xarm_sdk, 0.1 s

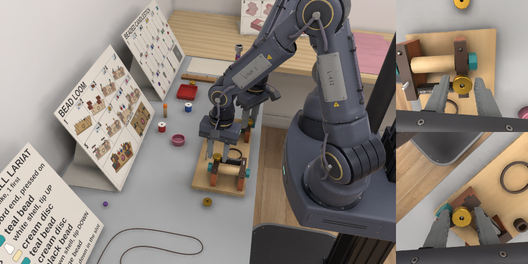R 301 -118 93, 0 0 -100, 61 79 0, 34. L 382 80 93, 0 0 -100, 99 -16 0, 34. Base. Camera 324 891 813, 11 -78 -62, -98 -18 4
right.set_servo_cartesian([300.9, -118.3, 93.0, 179.9, -0.2, 142.5])
right.set_gripper_position(261)
left.set_servo_cartesian([381.5, 80.4, 92.9, 179.9, 0.1, 80.8])
left.set_gripper_position(262)
base.move(0.0, 0.0, 0.0)

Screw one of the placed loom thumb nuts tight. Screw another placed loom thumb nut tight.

right.set_servo_cartesian([300.9, -119.1, 92.4, 179.9, -0.2, 172.0])
left.set_servo_cartesian([382.0, 80.9, 92.3, 180.0, 0.1, 110.3])
base.move(0.1, 0.1, 0.0)
